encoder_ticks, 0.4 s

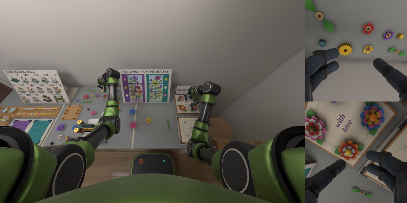R joints 16 10 116 33 -99 137, 526 -284 132, 0 0 -100, -76 -65 0, 31, tips 0 -25 145, 12 24 147, -12 23 146. L joints 5 30 78 -54 -91 -90, 682 402 118, 26 27 -93, -18 96 23, 53, tips 0 36 145, 12 -35 147, -12 -35 146. Torso joints 609. Base. Head 0 57. Camera 104 0 801, 54 0 -84, 0 -100 0
2225,2162,3363,2418,927,3606,31,0,-25,145,12,24,147,-12,23,146,2110,2385,2935,1431,1016,1029,53,0,36,145,12,-35,147,-12,-35,146,609,0,0,2048,2048,2700

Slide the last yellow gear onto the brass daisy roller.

2226,2162,3363,2418,927,3606,31,0,-25,145,12,24,146,-12,24,146,2183,2537,2632,1669,1265,643,54,0,36,145,12,-35,147,-12,-35,146,609,0,0,2048,2048,2700
